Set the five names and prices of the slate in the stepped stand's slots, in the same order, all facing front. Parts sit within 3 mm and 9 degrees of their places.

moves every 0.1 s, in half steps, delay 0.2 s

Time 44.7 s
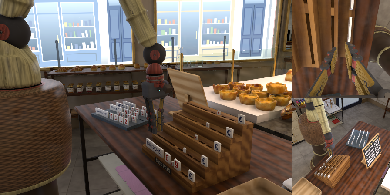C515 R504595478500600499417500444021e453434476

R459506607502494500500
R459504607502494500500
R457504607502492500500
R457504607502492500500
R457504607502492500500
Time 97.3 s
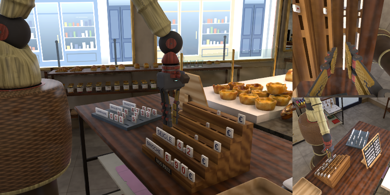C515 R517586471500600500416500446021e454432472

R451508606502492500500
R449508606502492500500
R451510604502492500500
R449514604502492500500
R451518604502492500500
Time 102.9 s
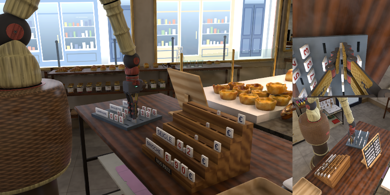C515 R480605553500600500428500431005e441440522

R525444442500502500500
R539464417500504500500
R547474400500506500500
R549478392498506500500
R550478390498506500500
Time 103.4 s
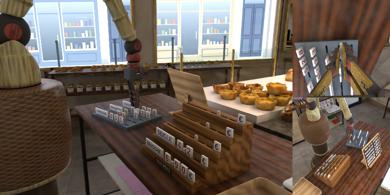C515 R486590541500600501426501432005e440430509

R547478392498506500500
R547478392498506500500
R547476392498508500500
R547478392498508498500
R547480394498508498500
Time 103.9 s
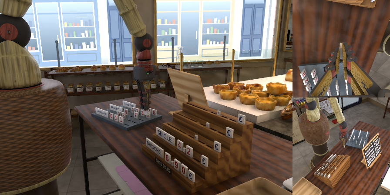C515 R498585514500600501423500436005e445427493

R549484394498508500500
R549488392498508500500
R547494392496506500500
R547496392496506498500
R547496394498508498500
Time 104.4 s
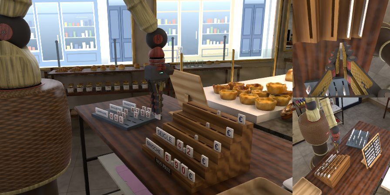C515 R511582487500600501419501442005e450428478

R547496394498508500500
R547496392498508500500
R547496394498506500500
R547496394498506498500
R547496394498506498500
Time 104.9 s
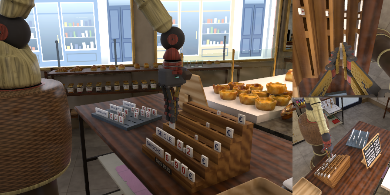C515 R524581459499600501415500447005e456433464

R545498395498506498500
R542500403498504500500
R533518424
R520542454498502498500
R506556480
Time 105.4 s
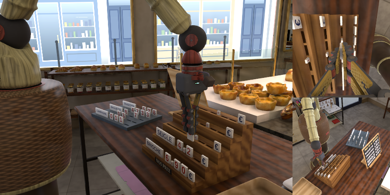C515 R536582433499600501413500451005e462441451

R500548496
R496530502
R496512502
hold
hold
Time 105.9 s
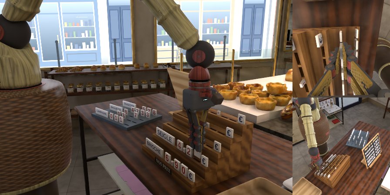C515 R538593429500600500413500452005e466448448

hold
hold
hold
R496496504
R494496503
R494496503
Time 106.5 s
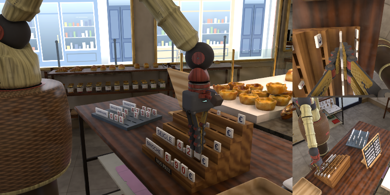C515 R538593429500600500413500452005e466448448

hold
hold
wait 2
R498502500
R496506502
R496508502
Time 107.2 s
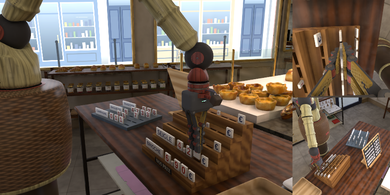C515 R537594430500600500413501452005e466448449

R498508500
R498508500
R498508500
R498506500
R498506500
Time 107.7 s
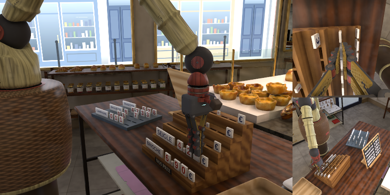C515 R537597430500600500413500452005e467450448

R496508500
R496508502
hold
hold
R498498500500500500515
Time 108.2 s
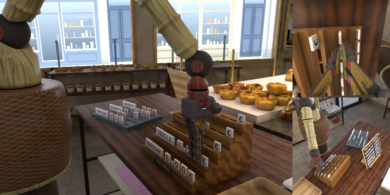C515 R537599430500600500413500451005e468452448

hold
hold
hold
hold
hold
R496494502
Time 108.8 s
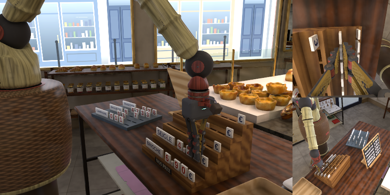C515 R537600430500600500413500451015e468452448

R496484502
R496470502
R496448504
R491434509
R477442530
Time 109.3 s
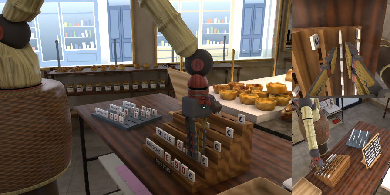C515 R537596430500600500413500452021e466448449

R459466555500498500500
R445488580
R440496591500496500500
R434502597500496502500
R432502597500496502500
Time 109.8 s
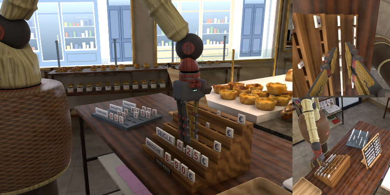C515 R529587442501600500413501451021e459438457

R432500597502496500500
R432500597502496500500
R434500597502496500500
R434502597502494502500
R434502597
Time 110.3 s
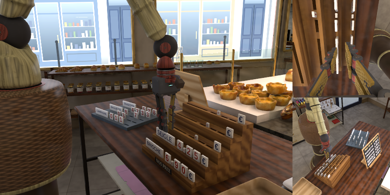C515 R512588466501600499415500447021e452431470

R434502597502494500500
R434502597502494500500
R434504597502494500500
R432508597502496502500
R434508597502496502500
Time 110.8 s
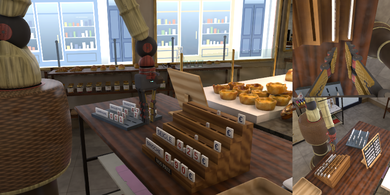C515 R496589491501600499418500443021e445428484

R434510597502494500500
R434510597502494500500
R434508597502494500500
R436508597502494500500
R434510597502494502500
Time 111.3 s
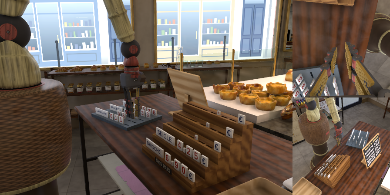C515 R479592515501600499420500440021e438427500

R434510597502494502500
R434510597
R434510595504496500500
R434508595504494500500
R436508595504494502500
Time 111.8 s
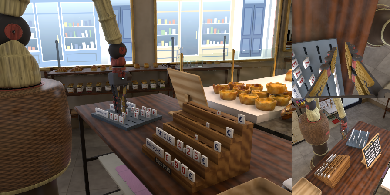C515 R463595539501600499423500436021e430429516

R436508597502496502500
R436510595502496502500
R436510597502496502500
R436510595502496502500
R440510591
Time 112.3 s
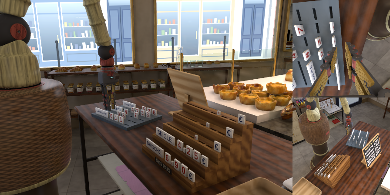C515 R446598563501600499426500433021e420433531

R443512583504496500500
R457514563
R473514540
R488508519502500502500
hold
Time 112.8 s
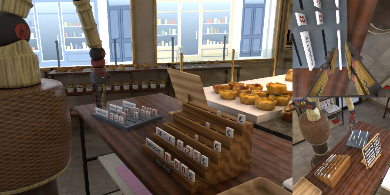C515 R433602583501600499428500431021e412439542

hold
hold
hold
hold
R500498498
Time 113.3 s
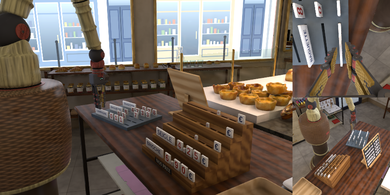C515 R432603585500600500428500431021e412439543

R503498494
hold
hold
hold
R502510496
R504522496
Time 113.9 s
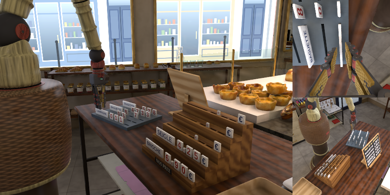C515 R432603585500600500428500431021e413439542

R503532494
R502530498
R498520496
hold
hold
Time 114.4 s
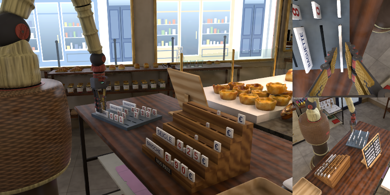C515 R433610585500600500428500431021e415445545

R500496498
R500498498
R500498498500500500479
hold
hold
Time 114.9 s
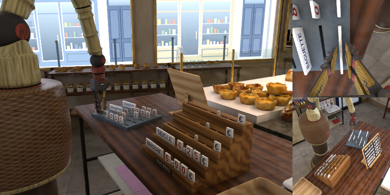C515 R433611584500600500428500431021e415445546

hold
hold
hold
hold
hold
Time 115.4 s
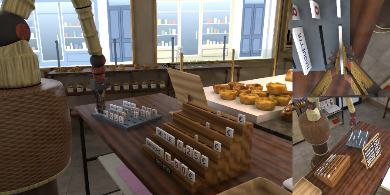C515 R433611584500600500428500431006e414445546

hold
hold
R500488498
R500476498
R500450498
